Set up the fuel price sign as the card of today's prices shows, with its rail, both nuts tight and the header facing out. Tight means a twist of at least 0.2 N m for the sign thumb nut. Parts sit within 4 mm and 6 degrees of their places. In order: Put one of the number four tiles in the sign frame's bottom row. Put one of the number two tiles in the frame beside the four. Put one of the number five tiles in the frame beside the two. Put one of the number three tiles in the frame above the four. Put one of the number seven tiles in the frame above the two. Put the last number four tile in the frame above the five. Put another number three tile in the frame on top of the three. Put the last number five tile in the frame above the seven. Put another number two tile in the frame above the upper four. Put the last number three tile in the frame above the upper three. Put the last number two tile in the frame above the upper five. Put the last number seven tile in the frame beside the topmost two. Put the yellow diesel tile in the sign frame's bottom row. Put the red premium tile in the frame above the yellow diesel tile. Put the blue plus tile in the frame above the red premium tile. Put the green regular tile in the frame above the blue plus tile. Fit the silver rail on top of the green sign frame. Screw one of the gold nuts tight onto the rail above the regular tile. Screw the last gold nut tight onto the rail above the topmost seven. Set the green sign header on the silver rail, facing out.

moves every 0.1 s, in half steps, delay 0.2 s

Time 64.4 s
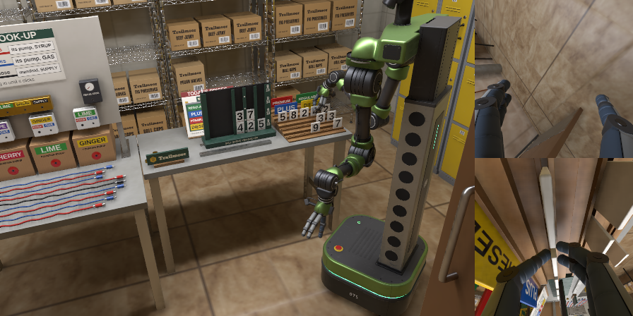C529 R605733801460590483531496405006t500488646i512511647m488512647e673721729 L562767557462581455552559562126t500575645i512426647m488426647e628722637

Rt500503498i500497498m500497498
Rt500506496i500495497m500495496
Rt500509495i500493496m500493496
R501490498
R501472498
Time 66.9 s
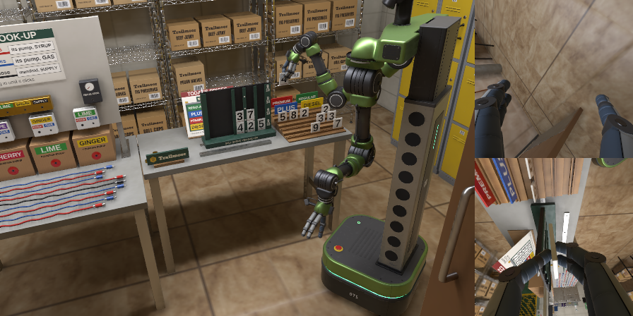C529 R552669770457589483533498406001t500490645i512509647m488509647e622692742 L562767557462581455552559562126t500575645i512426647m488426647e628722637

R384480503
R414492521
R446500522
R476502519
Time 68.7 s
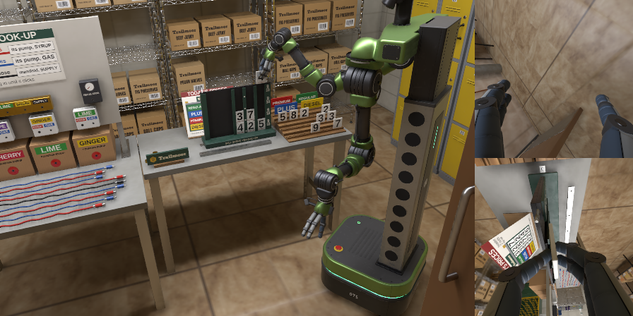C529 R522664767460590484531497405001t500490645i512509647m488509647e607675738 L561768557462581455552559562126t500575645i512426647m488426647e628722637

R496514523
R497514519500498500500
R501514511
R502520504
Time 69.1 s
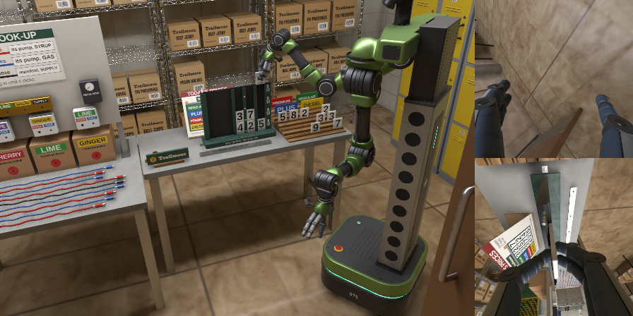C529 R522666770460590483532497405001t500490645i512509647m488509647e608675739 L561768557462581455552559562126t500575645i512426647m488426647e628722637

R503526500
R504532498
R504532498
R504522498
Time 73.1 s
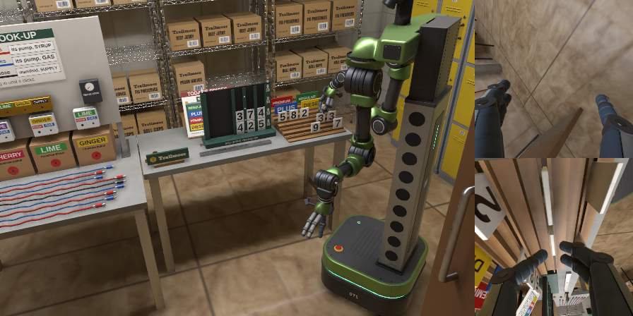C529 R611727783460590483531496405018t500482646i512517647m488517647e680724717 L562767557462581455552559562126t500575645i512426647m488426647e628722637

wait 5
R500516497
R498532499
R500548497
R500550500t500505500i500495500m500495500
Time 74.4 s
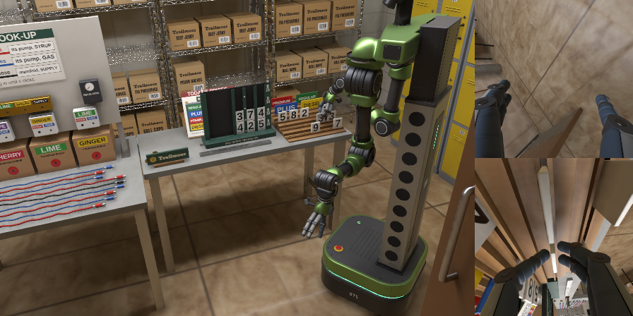C529 R610736783460590483531496405010t500486646i512513647m488513647e682724713 L562767557462581455552559562126t500575645i512426647m488426647e628722637

R503502500t500505500i500494500m500494500
Rt500503499i500498499m500497499
Rt500506497i500496497m500495497
Rt500509495i500494496m500493496
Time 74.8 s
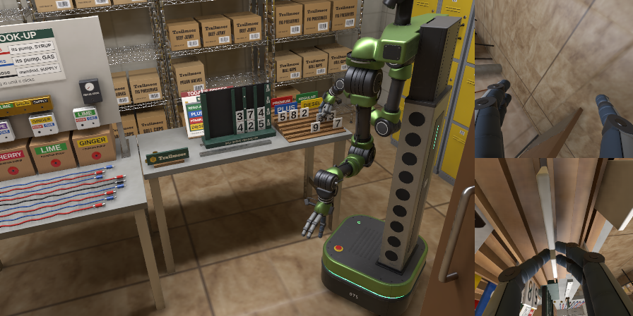C529 R610737783460590483531496405002t500489646i512509648m488508648e683724712 L562767557462581455552559562126t500575645i512426647m488426647e628722637

R501490498
R501472498
R494444498
R481414494504498501500
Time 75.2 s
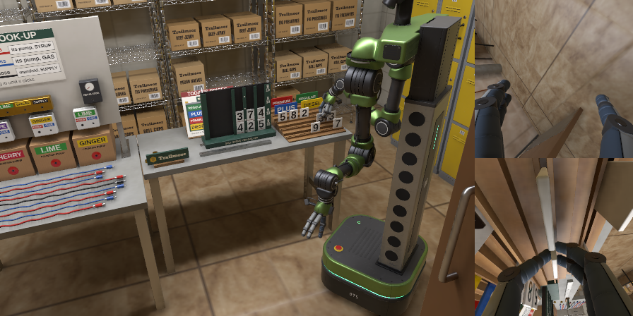C529 R610736783460590483531496405001t500490645i512508646m488508647e683724713 L562767557462581455552559562126t500575645i512426647m488426647e628722637

R454396486510494501500
R421390472517492502500
R395396460521490503500
R377404450523488504500
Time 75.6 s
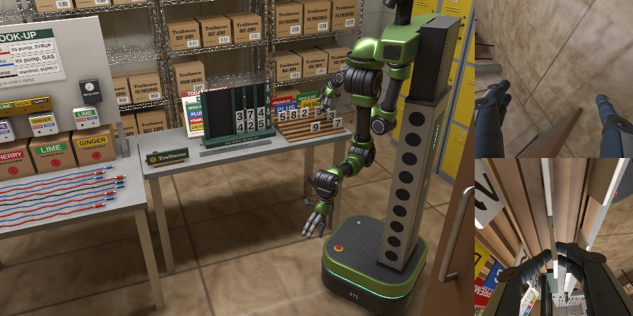C529 R606724782460590485532499405001t500490645i512509646m488508647e679724717 L562767557462581455552559562126t500575645i512426647m488426647e628722637

R371408445522490505500
R372412440519490506500
R372412440516494506500
R372412440513496506500
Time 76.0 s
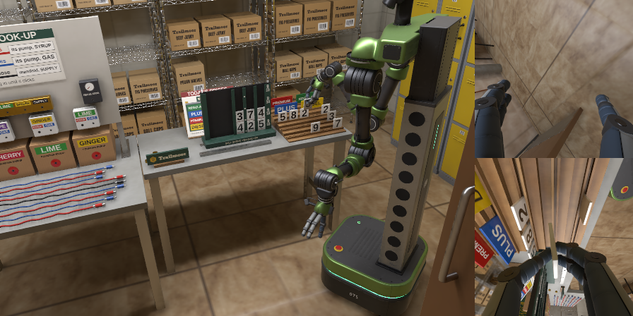C529 R584707773459591495538512408001t500490645i512509646m488508647e663720725 L562767557462581455552559562126t500575645i512426647m488426647e628722637

R371414442
R368414445504500501500
R367414452500502500500
R365414458497504497500
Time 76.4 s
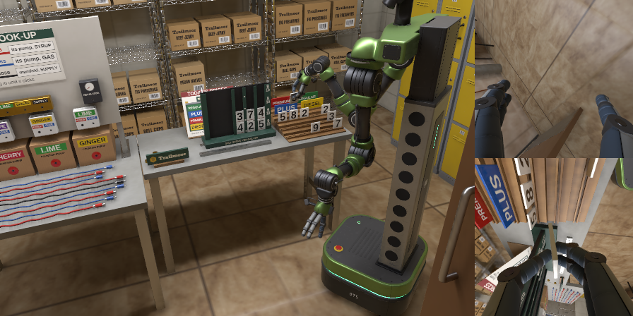C529 R566695764457590500539518410001t500490645i512509646m488508647e649716726 L562767557462581455552559562126t500575645i512426647m488426647e628722637

R364416462494506498500
R360418467490506497500
R358422472487506500500
R355424478484506500500
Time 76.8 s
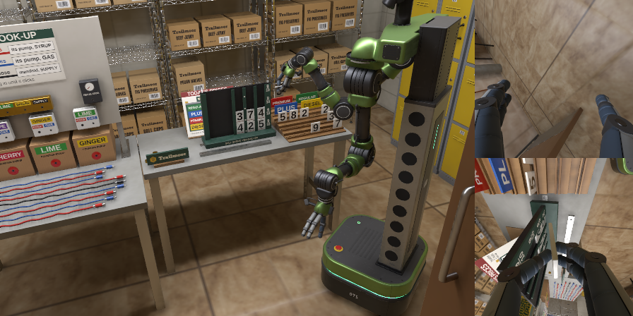C529 R543682757459591499537516409001t500490645i512509646m488508647e628703726 L561768557462581455552559562126t500575645i512426647m488426647e628722637

R353430487482506500500
R351436493482506500500
R354446504482506500500
R359458516483506501500
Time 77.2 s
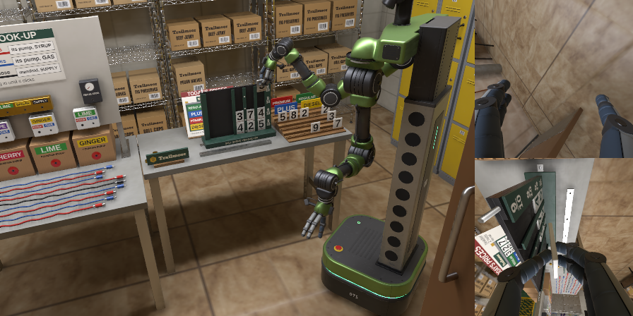C529 R519670753460591492535507406001t500490645i512509646m488508647e610684727 L561768557462581455552559562126t500575645i512426647m488426647e628722637

R382474527485506503500
R410488531
R444498528495504503500
hold
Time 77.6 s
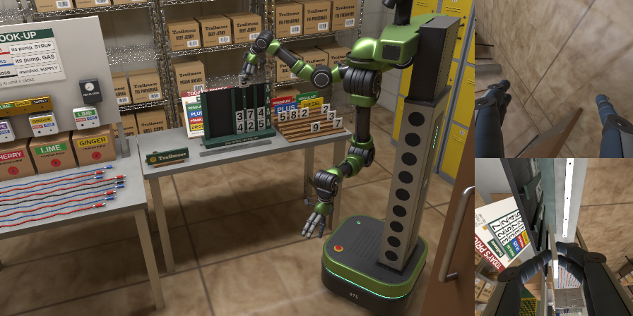C529 R497664754461591485532498405001t500490645i512509646m488508647e598659729 L561768557462581455552559562126t500575645i512426647m488426647e628722637

hold
hold
R503498503500500503500
hold
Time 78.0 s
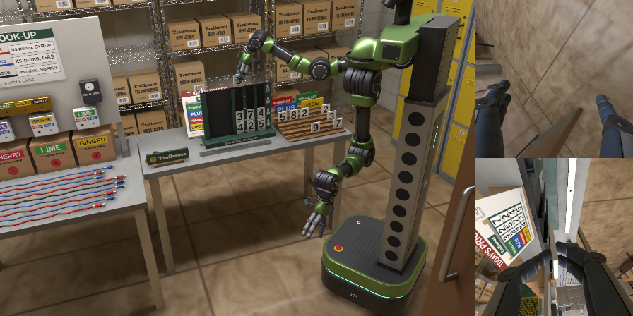C529 R491664757460590484531497405001t500490645i512509646m488508647e595649731 L562768557462581455552559562126t500575645i512426647m488426647e628722637

hold
R501506508500496500500
R500512516499494502500t500507497m500492496
R499516523497494500500
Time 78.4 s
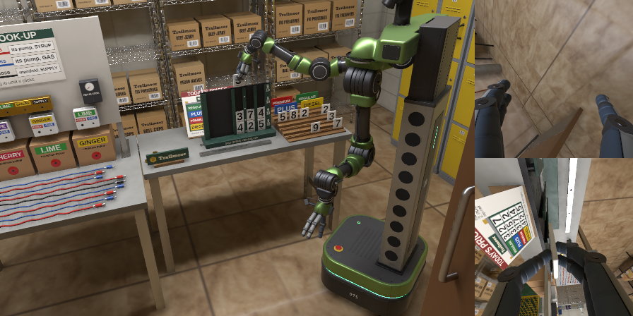C529 R491664757459590484531497405001t500490645i512509646m488508647e596650731 L561768557462581455552559562126t500575645i512426647m488426647e628722637

R499514526
R499514520500498500500
R500512513
R502520504
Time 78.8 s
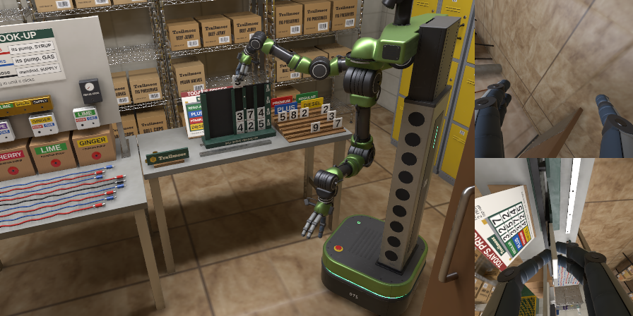C529 R490666761460590482533496406001t500490645i512509646m488508646e596649733 L561768557462581455552559562126t500575645i512426647m488426647e628722637

R503526500
R504532498
R504532498
R504524498
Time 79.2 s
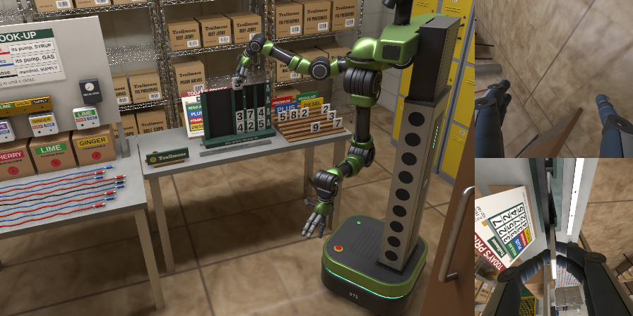C529 R490670761460590482534496406001t500490645i512509646m488508646e596650733 L561768557462581455552559562126t500575645i512426647m488426647e628722637

hold
hold
hold
hold
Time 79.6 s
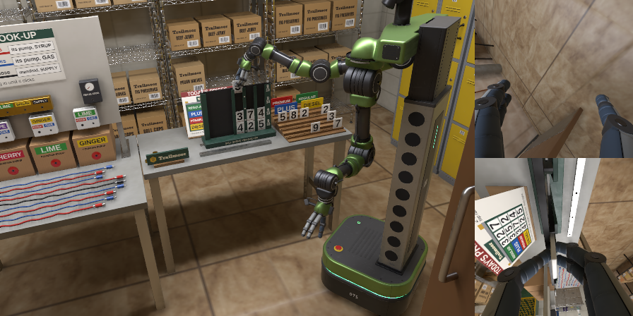C529 R490674761460590482534497406001t500490645i512509646m488508646e597653733 L561768557462581455552559562126t500575645i512426647m488426647e628722637

hold
R506500500
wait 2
R504500501
hold
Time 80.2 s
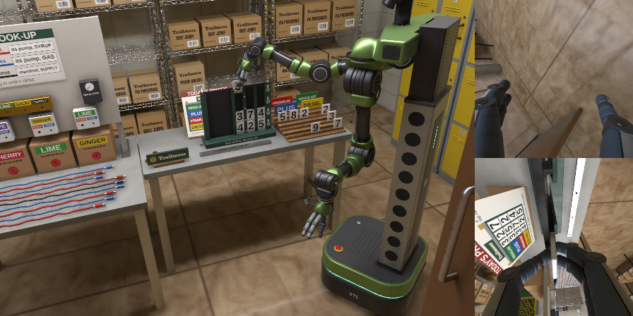C529 R490674761460590482534497406001t500490645i512509646m488508646e597653733 L561768557462581455552559562126t500575645i512426647m488426647e628722637

hold
R504496501t500504499i500497499m500497499
R504494501t500499500i500499500m500499500
R504492501t500498500i500501500m500501500
Rt500497500i500503500m500503500
R503492500t500497500i500504500m500504500
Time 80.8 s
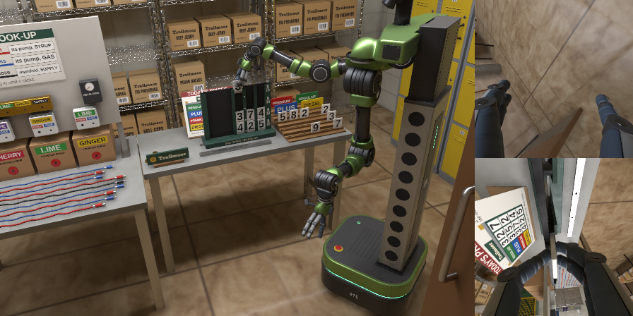C529 R490674761460590482534497406003t500488645i512509647m488508647e597653733 L561768557462581455552559562126t500575645i512426647m488426647e628722637

R503488500t500494500i500507500m500507500
R503474500t500496500m500506500
R507460504
R525452529497502500500t500499500
